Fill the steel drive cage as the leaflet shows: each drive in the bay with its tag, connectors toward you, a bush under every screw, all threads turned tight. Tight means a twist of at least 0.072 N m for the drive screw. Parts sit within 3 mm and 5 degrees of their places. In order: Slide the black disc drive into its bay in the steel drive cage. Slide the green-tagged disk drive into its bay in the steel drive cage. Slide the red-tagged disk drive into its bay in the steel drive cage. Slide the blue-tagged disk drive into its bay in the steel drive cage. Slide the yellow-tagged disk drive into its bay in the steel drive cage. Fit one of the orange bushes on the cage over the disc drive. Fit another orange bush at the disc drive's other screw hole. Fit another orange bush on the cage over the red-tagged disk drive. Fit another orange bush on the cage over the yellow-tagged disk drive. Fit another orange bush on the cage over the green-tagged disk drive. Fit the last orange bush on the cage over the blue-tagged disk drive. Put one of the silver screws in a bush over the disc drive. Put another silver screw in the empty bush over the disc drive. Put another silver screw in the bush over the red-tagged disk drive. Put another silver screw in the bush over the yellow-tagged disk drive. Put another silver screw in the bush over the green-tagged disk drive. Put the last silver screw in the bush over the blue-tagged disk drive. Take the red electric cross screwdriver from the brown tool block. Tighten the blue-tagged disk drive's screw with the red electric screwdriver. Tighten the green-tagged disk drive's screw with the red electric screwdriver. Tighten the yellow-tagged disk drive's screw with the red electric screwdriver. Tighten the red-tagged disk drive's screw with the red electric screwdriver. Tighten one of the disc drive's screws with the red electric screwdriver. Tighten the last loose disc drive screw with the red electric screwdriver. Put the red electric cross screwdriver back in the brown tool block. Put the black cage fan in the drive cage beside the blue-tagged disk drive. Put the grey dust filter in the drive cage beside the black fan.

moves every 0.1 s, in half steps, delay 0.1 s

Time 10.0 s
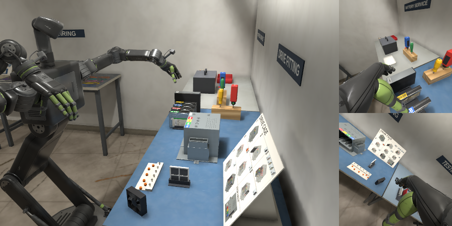C521 R407573445500600499598500478096t515488623i521606624m504606625r487607622l472604602e323562421 L509602659544589489471503404096t515512623i521394624m504394625r487393622l472396602e411563672

L505510515t500489501i500512501m500512500r500512500l500509505
L512524527t500487501i500513501m500512500r500512500
L518536540t500488500i500511500m500512500r500512500l501507503
L520546552t500488500i500511500m500512500r500512500l501509503
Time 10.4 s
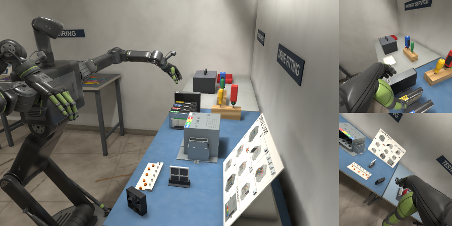C521 R406573445500600500598500478096t515488623i521606624m504606625r487607622l472604602e323562421 L512606664544589489471503404077t515499624i521408626m504407625r488406622l472404607e411564672

L526552560t500495500i500501500m500501500r500506500l501507502
L527554562t501479498i500509499m500505499r500504500l500507501
L523548555t500495500i500503500m500502500r500502500
L519536543t501478497i500514499m500509499
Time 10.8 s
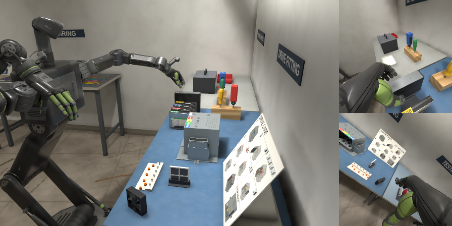C521 R407573445500600499598500478096t515488623i521606624m504606625r487607622l472604602e323562421 L518619678544589489471503404048t516481624i521419625m504416625r488416622l473415609e414567670

L513526530t499508500i500499500m500502500
L507514517i500497500
L502504507t499513501
hold
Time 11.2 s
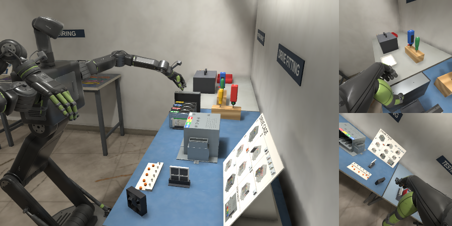C521 R407573445500600499597500478096t515488623i521606624m504606625r487607622l472604602e323562421 L520623682544589489471503404052t515485624i521419625m504419625r488417622l473416609e416568669

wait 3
L498496499
L496494499
hold
hold
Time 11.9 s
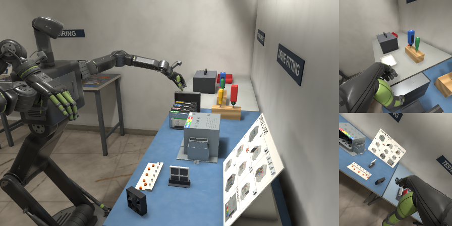C521 R407573445500600499598500478096t515488623i521606624m504606625r487607622l472604602e323562421 L520623683544589489471503404055t515488624i521418625m504418625r488417622l473416609e415568670

hold
L506510496
L512522491502498501500
L514532490
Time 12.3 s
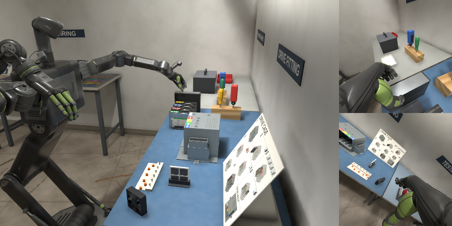C521 R406573445500600499598500478096t515488623i521606624m504606625r487607622l472604602e323562421 L521624682544589489471503404055t515488624i521418625m504418625r488417622l473416609e416568669

L516538491502500501500
L517540495
L517538495
L512532496
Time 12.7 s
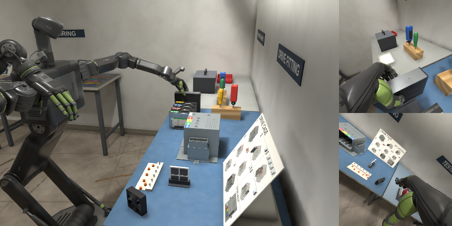C521 R407573445500600499598500478096t515488623i521606624m504606625r487607622l472604602e323562421 L525634681544589491472504404055t515488624i521418625m504418625r488417622l473416609e423570664

L507524498
L503512499
L500502500
hold
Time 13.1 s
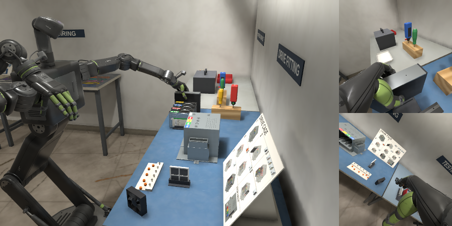C521 R407573445500600499598500478096t515488623i521606624m504606625r487607622l472604602e323562421 L526638680544589491472504404055t515488624i521418625m504418625r488417622l473416609e425572663

Lt500494500i500505500m500504500r500505500l500504500
hold
Lt500494500i500505500m500504500r500505500l500504500
Lt500496500i500505500m500504500r500505500l500504500
Lt500496500i500505500m500504500r500505500l500504500
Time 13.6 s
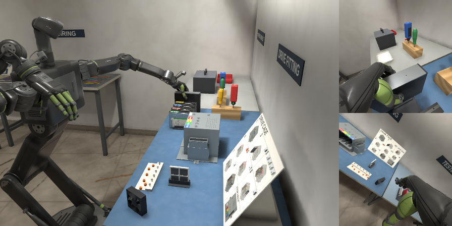C521 R407573445500600499598500478096t515488623i521606624m504606625r487607622l472604602e323562421 L526638680544589491472504404045t515483624i521423625m504422625r488422622l473420609e425572663

Li500505500m500504500r500505500l500504500
Lt500496500i500500499m500504501r500505500l500504500
Lt500501500i500499500m500504501r500505500l500504500
Lt501494499i500505499m500501500l500505500
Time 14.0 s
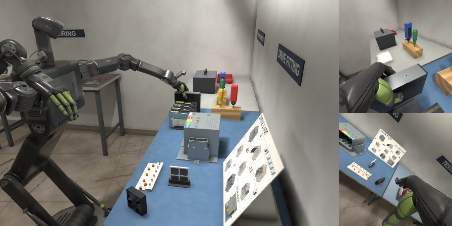C521 R407573445500600499598500478096t515488623i521606624m504606625r487607622l472604602e323562421 L526638681544589491472504404039t515480624i521425626m504426625r488428622l472425609e425572663

Lt502476494i500515498m500505498r500504499
Lt504461485i499522494m500509496r500506498
Lt504457482i499524493m500511496r500507498
L498494499t504457482i499525493m500512496l500501500
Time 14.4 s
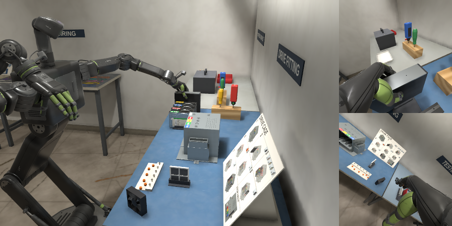C521 R407573445500600499598500478096t515488623i521606624m504606625r487607622l472604602e323562421 L526638680544589491471504404036t515478624i521427625m504428625r487429622l472430609e425572663

L498480499l500502500
L498466499
L498454499i500526492
L496450499m501512496l500503499
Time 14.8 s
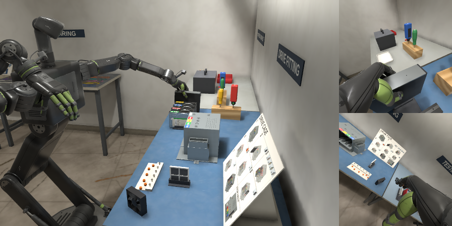C521 R407573446499600499598500478096t515488623i521606624m504606625r487607622l472604602e323562421 L526636680544590491471504404035t515477624i520427626m503428625r487430622l472431610e424571663

L494466498
L497482497
Ll500501500
hold
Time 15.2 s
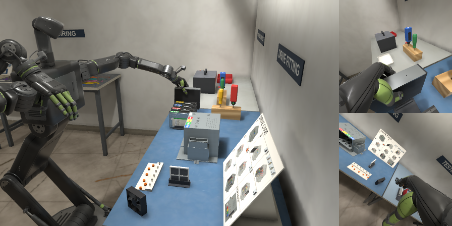C521 R407573445500600499597500478096t515488623i521606624m504606625r487607622l472604602e323562422 L526630680544589491472504404035t516478624i521427626m504428625r487430621l472432609e423569664

L497490497
L494476492
L490456486
L487434476
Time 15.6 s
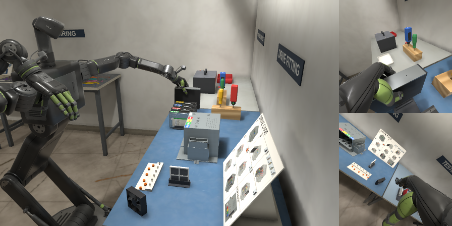C521 R407573446500600499598500478096t515488623i521606624m504606625r487607622l472604602e323562422 L526628680544589491472504404035t516478624i521427626m504428625r487430621l472431609e422568665

L485416469
L485404465
L484396462
L481398457t503457481r501506499
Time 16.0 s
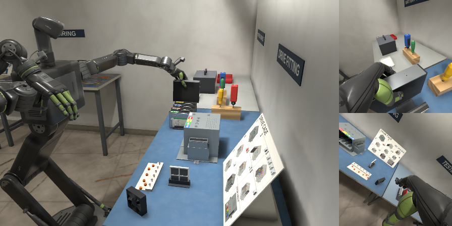C521 R407573445500600499598500478096t515488623i521606624m504606625r487607622l472604602e323562422 L524613674544589491472504404035t516478624i521427626m504428625r487430621l472431609e419565667

L478404448
L471420431e497472497
L464440415e499476496
L461466406499502502500e505484493
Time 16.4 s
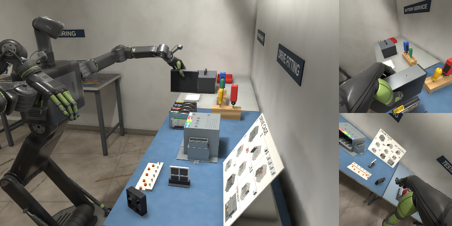C521 R407573446500600499598500478096t515488623i521606624m504606625r487607622l472604602e323562422 L519594663544589491472504404035t515478624i521427626m504428625r487430622l472431609e418560667

L459484399e508484490
L459494399
L457496398
L459496399
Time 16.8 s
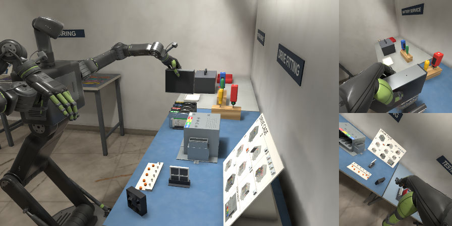C521 R407574445500600499597500478096t515488623i521606624m504606625r487607622l472604602e323562421 L510590639543590491471504404035t515478624i521427626m504428625r487430622l472431609e420556664

L457498398499502502500
L457498398t502457481r501507498l501501500e532474464
L457498398e534472457
L459506401e537478454
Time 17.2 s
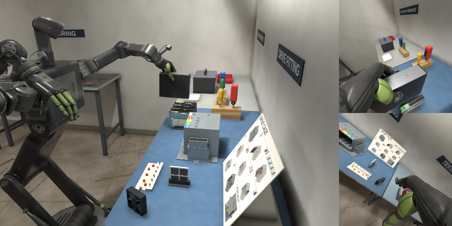C521 R407574445500600499598500478096t515488623i521606624m504606625r487607622l472604602e323562422 L502591620543590490470504405035t515478624i521427626m504428625r487430622l472431609e425552659

L460520408499502502500e539486450
L466542420e538496452
L471566433e539512454
L477582450e537524462
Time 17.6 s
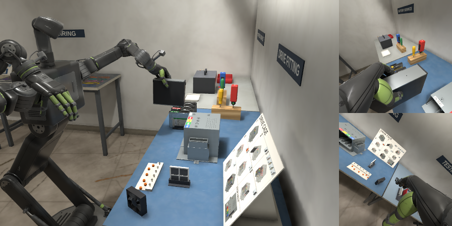C521 R407574445500600500598500478096t515488623i521606624m504606625r487607622l472604602e323562422 L494596600542590490470504405035t515478624i521427626m504428625r488430622l473431609e434549648

L481592464e533534465
L483594471e530540468
L485594469e530538462
L488584473
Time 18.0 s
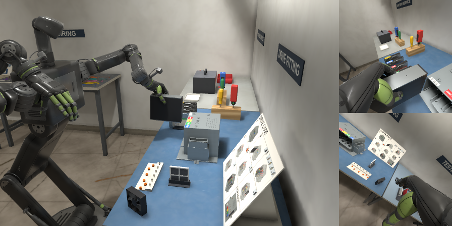C521 R407574445500600500598500478096t515488623i521606624m504606625r487607622l472604602e323562422 L490617590542590490470504405035t515478624i521427626m504428625r488430622l473431609e441556640

L493568476
L506546483
L516524491
L511506498
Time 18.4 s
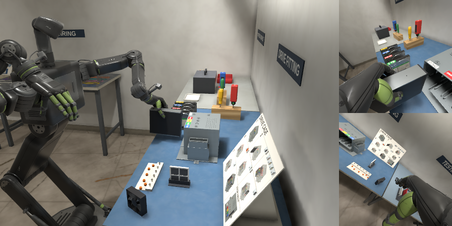C521 R407574445500600500597500478096t515488623i521606624m504606625r487607622l472604602e323562422 L490633585542590490470504405035t515478624i521427626m504428625r488430622l473431609e446564633

hold
hold
hold
hold
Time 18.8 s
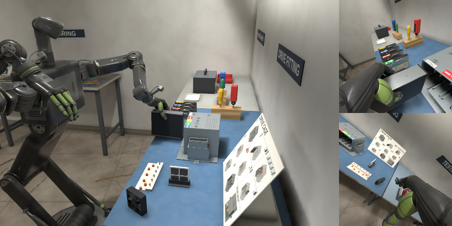C521 R407574445500600500598500478096t515488623i521606624m504606625r487607622l472604602e323562422 L492635584542590490469504405035t515478624i521427626m504428625r488430622l473431609e447565632

hold
L499494504
hold
L497494503r500506498l499502500
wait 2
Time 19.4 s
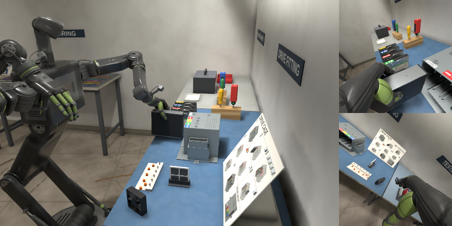C521 R407574445500600500598500478096t515488623i521606624m504606625r487607622l472604602e323562422 L492635584542590490469504405035t515478624i521427626m504428625r487430622l472431609e447565632

L511492500499498502500
L524490498499496504500
L524494498497498501500
L518502498499500497500
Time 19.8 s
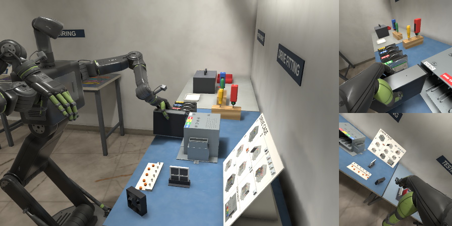C521 R407574445500600500597500478096t515488623i521606624m504606625r487607622l472604602e323562422 L496635584541591490471502404035t515478624i521427626m504428625r487430621l472431609e447565631

L509506499499500496500
L504508499
L504504501
L506498500
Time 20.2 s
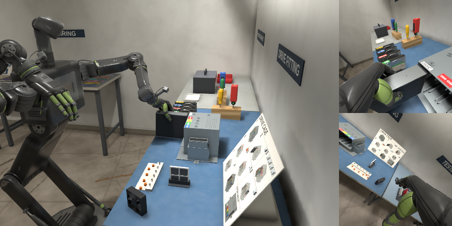C521 R407574445500600500598500478096t515488623i521606624m504606625r487607622l472604602e323562422 L498637583542590490471503404035t515478624i521427626m504428625r487430621l472431609e448566629

L513498498
L520496497
L513496498
Lr501506499l501501500
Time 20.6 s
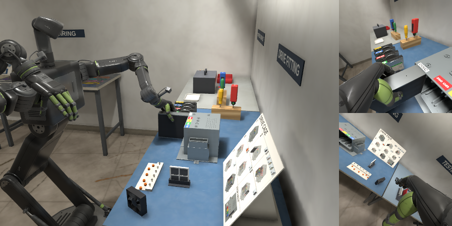C521 R407574445500600500598500478096t515488623i521606624m504606625r487607622l472604602e323562422 L502637583542590490471503404035t515478624i521427626m504428625r487430621l472431609e448567628

hold
hold
hold
hold
L499496502
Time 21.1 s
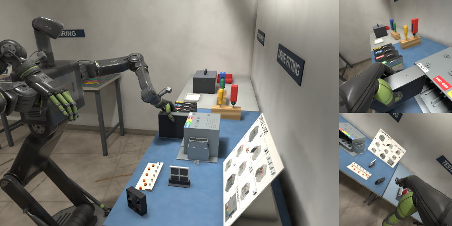C521 R407574445500600500598500478096t515488623i521606624m504606625r487607622l472604602e323562422 L502637582542590490471503404035t514478624i521427626m504428625r488429622l472430610e449567628

hold
hold
hold
L511496498498500499500
L525498494498498499500
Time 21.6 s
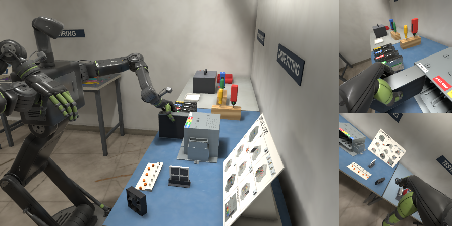C521 R407574445500600500597500478096t515488623i521606624m504606625r487607622l472604602e323562422 L502638582542590490471503404035t514478624i521427626m504428625r488429622l472430610e449567628

L534500493
L536498494
L536498494499500497500
L530498494
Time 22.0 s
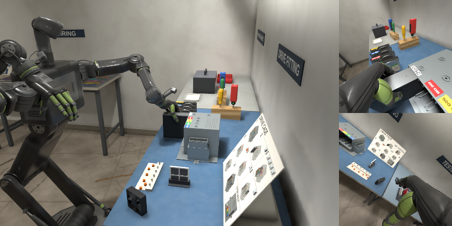C521 R407574445500600500598500478096t515488623i521606624m504606625r487607622l472604602e323562421 L510638581543590490472502404035t514478624i521427625m504428625r488429622l472430610e450568623

L516496497
hold
L499496502
hold
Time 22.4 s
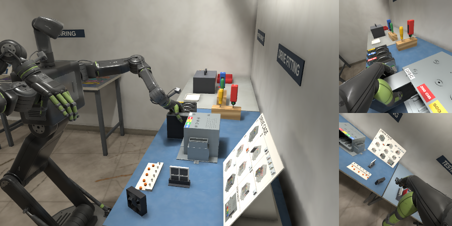C521 R407574445500600500598500478096t515488623i521606624m504606625r487607622l472604602e323562422 L513638580544589490472502404035t514478624i521427625m504428625r488429622l472430610e450569622

L499500502t502467488i499519494m501509497r500505499
Lt500488498i500507499m500503499r500502500l500501500
Lt500501500i500499500m500499500r500499500l500499500
Lt500503500i500497500m500497500r500497500l500496500
Lt500504499i500495500m500495500r500494500l500494500
Lt500512499i500489500m500488500r500489500l500487500
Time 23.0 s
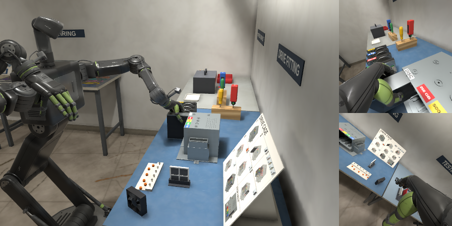C521 R407574445500600500598500478096t515488623i521606624m504606625r487607622l472604602e323562422 L513638580544589489472502404040t514480625i521425626m504426625r488428622l472429610e451569621

Lt500509500i500492500m500492500r500492500
Lt501504500i500498500m500497500
L494498504m500502500
L481498506
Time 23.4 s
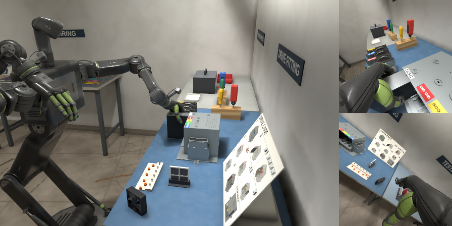C521 R407574445500600500598500478096t515488623i521606624m504606625r487607622l472604602e323562422 L513638580544589489472502404057t515489624i521417626m504418625r487418622l472416610e450569622

L463498510500498500500t500499500
L442498516499496502500
L426498518497494501500
L419498520498494499500
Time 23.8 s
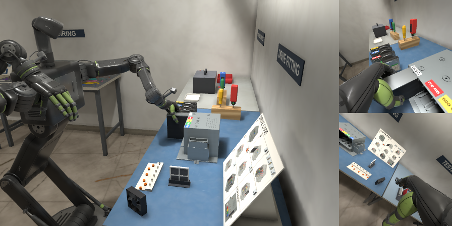C521 R407574445500600500598500478096t515488623i521606624m504606625r487607622l472604602e323562422 L503638582543590490474502403054t515488624i521419626m504419625r487418622l472416610e449568627

L417498518500496500500
L427504508499496502500e495498513
L445512493499496502500e503502492
L469520479
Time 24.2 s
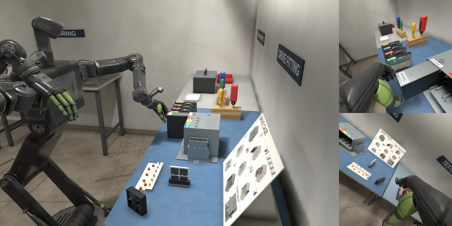C521 R406573445500600500597500478096t515488623i521606624m504606625r487607622l472604602e323562422 L487639584544589491477501403054t515488624i521419626m504419625r487418622l472416610e448568630

L496524469
L522514474
L539504486
L549498492
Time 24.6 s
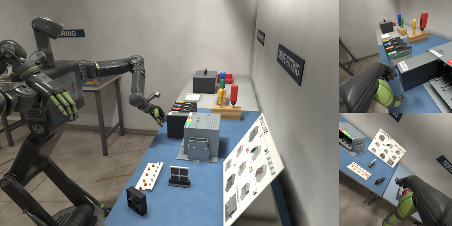C521 R407574445500600500597500478096t515488623i521606624m504606625r487607622l472604602e323562421 L487643579544590491478501402054t515488624i521419626m504419625r487418622l472416610e450570625

L558498491
L562498488
L562498488
L559498489
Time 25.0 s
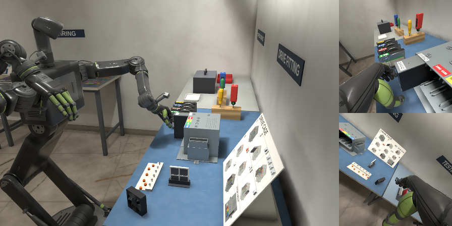C521 R406574445500600500598500478096t515488623i521606624m504606625r487607622l472604602e323562421 L499643576543590491478501402054t515488624i520419626m504419625r487418622l472416610e451571620

L555498489
L543498492
L531498496i502500499
L520498497
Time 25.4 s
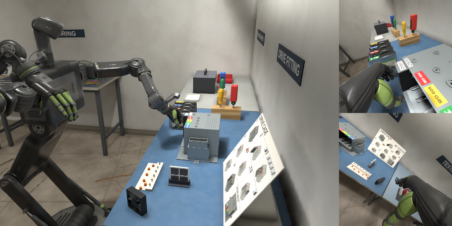C521 R407574445500600500598500478096t515488623i521606624m504606625r487607622l472604602e323562421 L511643574543590492478501402054t515488624i520419626m504419625r487418622l472416610e452572615

L515498499i502501500
L508498501
hold
L502498501
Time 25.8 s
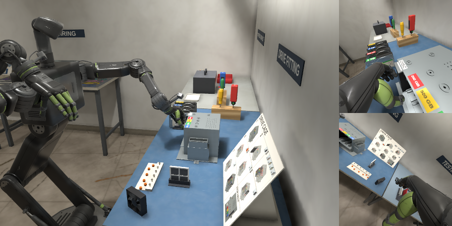C521 R406574445500600500598500478096t515488623i521606624m504606625r487607622l472604602e323562421 L514643573543590491478501402054t515488624i521420625m504419625r487418622l472416610e452573613

hold
L499498502i502500500
L488494504
L473488510t500494500i501505500m500505500r500505500l500505500
L461480527i499505500l500510500
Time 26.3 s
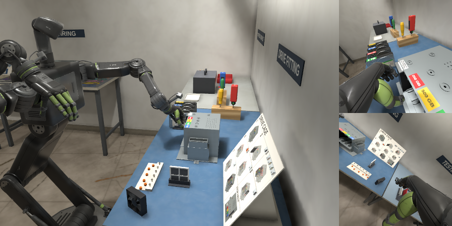C521 R407574445500600500597500478096t515488623i521606624m504606625r487607622l472604602e323562421 L512642573544590491478501402054t515488624i522420625m504419625r487418622l472416610e452572613

L459472545i499505500m500505500r500505500
L470466568500502500500t500496500i499505500m500505500r500506500l500503500
L487462585502504501500m500505500l500501500
L496462590503504499500t500497500i500503500
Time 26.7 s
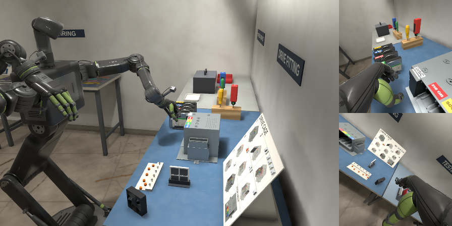C521 R406574445500600500598500478096t515488623i521606624m504606625r487607622l472604602e323562421 L506636584544589491477501403040t515482624i521427625m504426625r487426622l472425610e449568625

L496462590503504499500t500501500i500499500m500499500
L494470591502504501500t501490498i500505499m500502499
L493482593503504499500t500498500i500501500m500501500e453486573
L494502583t501488498i500506499m500504499
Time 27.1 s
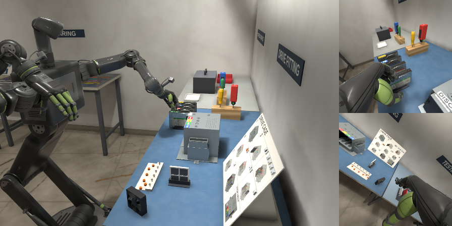C521 R407574445500600500598500478096t515488623i521606624m504606625r487607622l472604602e323562421 L505629607544589491473503404030t516475623i521431625m504429625r487428622l472426610e438563647

L496518566503502499500t499503501i500498501m500499501
L497528545
L497524527m500498501
L498512512500500500500
